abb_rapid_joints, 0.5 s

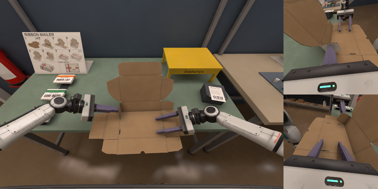R joints 34 50 -67 87 130 -48 82, 401 -91 19, 0 89 -45, 100 0 0, 64. L joints 28 52 -49 88 121 -49 96, 471 140 63, 19 -86 -47, -98 -22 -1, 0. Torso joints 393. Base. Head 0 50. Camera 145 1 578, 65 0 -76, 0 -100 0
T_ROB_R: MoveAbsJ [33.6,50.5,-66.8,87.0,130.3,-48.0,81.6], vmax, fine, tool0;
T_ROB_R: g_MoveTo 63.9;
T_ROB_L: MoveAbsJ [27.9,52.0,-48.8,88.1,120.9,-49.2,96.0], vmax, fine, tool0;
T_ROB_L: g_MoveTo 0.0;
Set_torso [392.9];
Set_base [0.0,0.0,0.0];
Set_head [-0.1,49.8];

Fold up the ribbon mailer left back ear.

T_ROB_R: MoveAbsJ [33.9,50.3,-68.6,86.5,127.4,-46.7,82.8], vmax, fine, tool0;
T_ROB_L: MoveAbsJ [31.6,43.5,-54.2,82.4,117.3,-45.8,96.9], vmax, fine, tool0;
T_ROB_L: g_MoveTo 0.2;
Set_torso [391.8];
Set_base [-0.1,0.0,0.0];
